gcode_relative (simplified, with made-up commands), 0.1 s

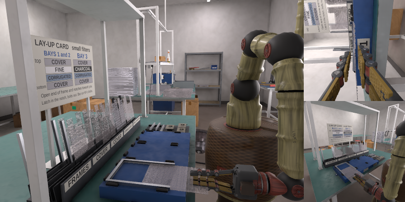R 518 91 792, 63 -78 -1, -1 1 -100, 16. Base. Camera 1003 461 1152, -63 -76 -17, -77 64 -2

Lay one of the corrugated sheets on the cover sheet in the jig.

G91 G1 X-10.0 Y12.4 Z1.7
